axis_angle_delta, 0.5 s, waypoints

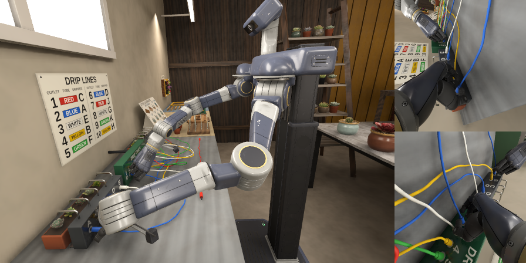R 624 113 34, 67 -23 -71, 0 95 -31, 9, tips 18 30 107, 18 64 108, 7 44 74, -10 41 64, -21 39 58. L 624 422 33, 67 0 -74, 0 100 0, 9, tips 18 -30 107, 18 -64 108, 7 -44 74, -10 -40 66, -21 -39 60. Base. Camera 322 845 458, 3 -95 -30, -100 -2 -4

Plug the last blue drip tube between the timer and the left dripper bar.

right position: -0.2 0.2 0.0; gripper: 0.0; thumb: 0.0 0.6 0.0; index: 0.1 -1.0 0.1; middle: 0.0 0.0 0.0; ring: 0.0 0.0 0.1; little: 0.0 0.0 0.0
left position: -0.1 0.1 0.1; gripper: 0.0; thumb: 0.0 -0.5 0.0; index: 0.1 1.0 0.0; middle: 0.0 0.0 0.0; ring: 0.0 0.0 0.0; little: 0.0 0.0 0.0
base: 0.0 0.0 0.0
